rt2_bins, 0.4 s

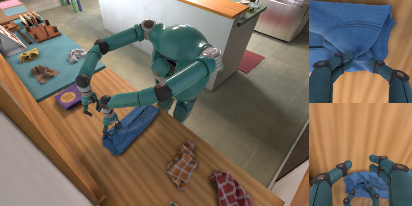R 564 -157 892, 3 6 -100, -99 -13 -4, 36, tips 0 -27 146, 12 26 147, -12 26 147. L 551 1 834, 8 6 -99, 99 11 9, 33, tips 0 26 145, 12 -25 147, -12 -24 146. Base. Camera 789 613 1761, -46 -48 -74, -72 69 0

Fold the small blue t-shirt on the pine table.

0 128 128 128 128 128 128 183 128 128 128 128 128 128 128 128 128 130 136 149 126 130 128 183 128 128 128 128 128 128 128 127 128 128 128 128
